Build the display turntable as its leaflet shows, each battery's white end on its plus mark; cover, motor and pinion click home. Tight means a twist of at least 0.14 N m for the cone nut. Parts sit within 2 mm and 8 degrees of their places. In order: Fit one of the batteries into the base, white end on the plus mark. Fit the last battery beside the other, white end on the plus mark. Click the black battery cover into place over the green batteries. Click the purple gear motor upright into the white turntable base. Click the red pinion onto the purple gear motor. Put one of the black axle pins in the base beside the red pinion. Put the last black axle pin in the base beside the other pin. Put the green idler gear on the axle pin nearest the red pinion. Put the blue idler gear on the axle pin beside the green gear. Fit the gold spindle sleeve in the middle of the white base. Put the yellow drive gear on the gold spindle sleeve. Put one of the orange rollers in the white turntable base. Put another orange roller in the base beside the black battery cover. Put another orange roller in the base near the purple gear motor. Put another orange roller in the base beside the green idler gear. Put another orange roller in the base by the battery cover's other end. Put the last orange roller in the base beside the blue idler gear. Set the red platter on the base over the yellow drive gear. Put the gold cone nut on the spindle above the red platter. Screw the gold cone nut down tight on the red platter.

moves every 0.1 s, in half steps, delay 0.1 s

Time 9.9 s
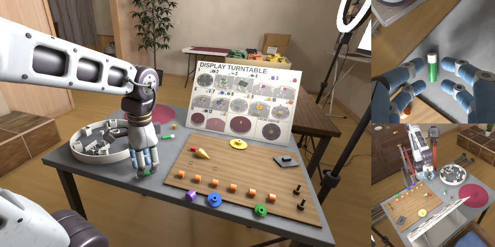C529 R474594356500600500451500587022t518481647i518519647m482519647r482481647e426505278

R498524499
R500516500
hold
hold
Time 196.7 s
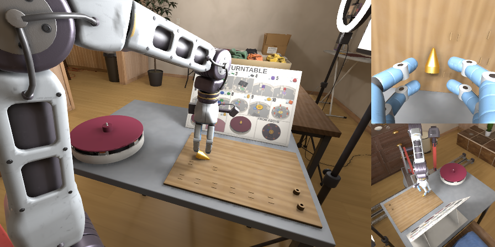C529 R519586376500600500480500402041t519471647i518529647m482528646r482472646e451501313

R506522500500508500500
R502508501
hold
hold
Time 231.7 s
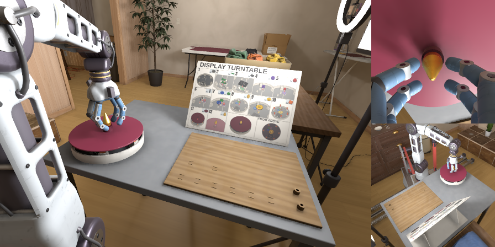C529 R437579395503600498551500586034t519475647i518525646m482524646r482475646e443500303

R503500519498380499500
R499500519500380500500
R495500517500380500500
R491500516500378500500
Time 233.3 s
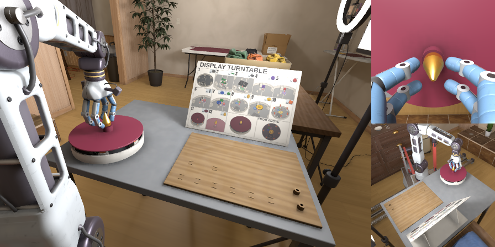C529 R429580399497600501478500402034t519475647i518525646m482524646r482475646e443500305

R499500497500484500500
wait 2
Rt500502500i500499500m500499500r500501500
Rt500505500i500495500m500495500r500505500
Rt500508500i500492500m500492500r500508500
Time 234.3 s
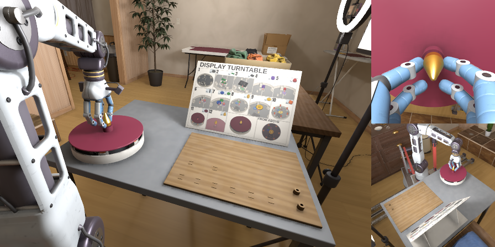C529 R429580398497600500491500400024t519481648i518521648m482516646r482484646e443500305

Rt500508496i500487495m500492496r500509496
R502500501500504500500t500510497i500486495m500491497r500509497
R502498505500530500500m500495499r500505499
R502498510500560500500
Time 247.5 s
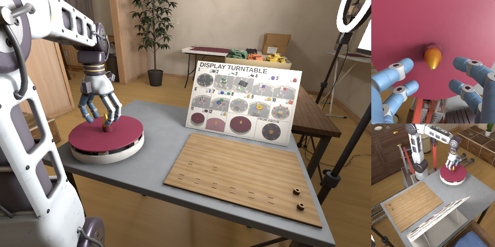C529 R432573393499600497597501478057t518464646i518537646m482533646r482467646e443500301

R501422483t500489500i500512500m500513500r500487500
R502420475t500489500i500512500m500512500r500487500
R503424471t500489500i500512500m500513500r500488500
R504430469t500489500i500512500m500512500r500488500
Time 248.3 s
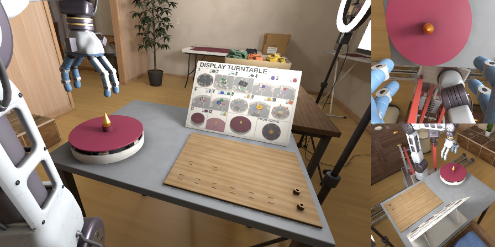C529 R433544384499600497598501478115t518436647i518566647m482563647r482437647e444501293

R501494498t500492500m500509500r500491500
Ri500502500
hold
hold
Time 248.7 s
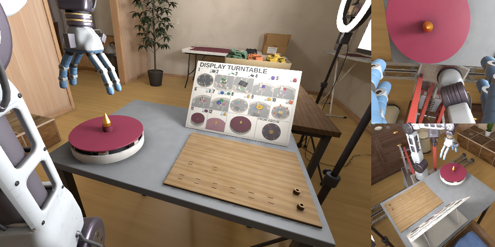C529 R433543383499600496598501478126t518426647i518574647m482574647r482426647e444501293

hold
hold
hold
hold
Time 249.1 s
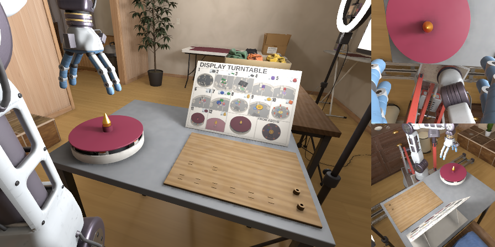C529 R433543383499600496598501478126t518426647i518574647m482574647r482426647e444501293

hold
hold
hold
hold
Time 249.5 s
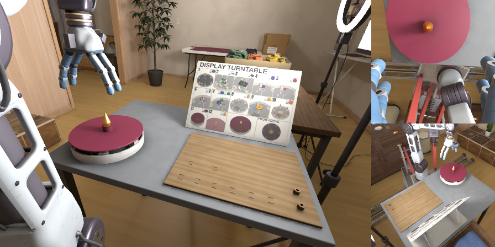C529 R433543383499600496598501478126t518426647i518574647m482574647r482426647e444501293

done
